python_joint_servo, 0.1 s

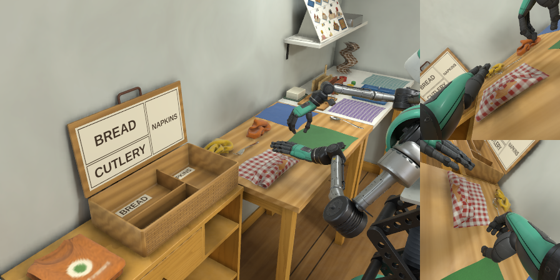R joints 55 47 -49 89 74 -61 -18, 576 -190 909, 2 1 -100, 69 72 3, 35, tips 15 22 124, 21 72 125, 4 72 125, -13 72 121, -27 75 109. L joints 33 37 -62 120 -19 -68 70, 494 50 879, 48 -5 -88, -87 8 -48, 30, tips 56 -104 74, 27 -143 97, 4 -154 102, -18 -145 97, -40 -123 85. Torso joints 273. Base. Camera -87 1342 1712, 54 -70 -46, -80 -61 0
right.servo_j([0.966, 0.822, -0.853, 1.551, 1.299, -1.063, -0.316])
right.gripper.move(0.035)
right.move_thumb(0.015, 0.022, 0.124)
right.move_index(0.021, 0.072, 0.125)
right.move_middle(0.004, 0.072, 0.125)
right.move_ring(-0.013, 0.072, 0.121)
right.move_little(-0.027, 0.075, 0.109)
left.servo_j([0.571, 0.649, -1.082, 2.096, -0.323, -1.180, 1.227])
left.gripper.move(0.030)
left.move_thumb(0.056, -0.104, 0.074)
left.move_index(0.027, -0.143, 0.097)
left.move_middle(0.004, -0.154, 0.102)
left.move_ring(-0.018, -0.145, 0.097)
left.move_little(-0.040, -0.123, 0.085)
torso.move(0.273)
base.move(0.000, 0.000, 0.000)

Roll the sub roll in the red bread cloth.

right.gripper.move(0.036)
right.move_thumb(0.015, 0.021, 0.125)
right.move_little(-0.028, 0.074, 0.109)
left.servo_j([0.537, 0.627, -1.098, 2.029, -0.410, -1.132, 1.279])
left.move_thumb(0.055, -0.104, 0.074)
left.move_index(0.026, -0.143, 0.097)
left.move_middle(0.004, -0.153, 0.102)
left.move_ring(-0.018, -0.145, 0.098)
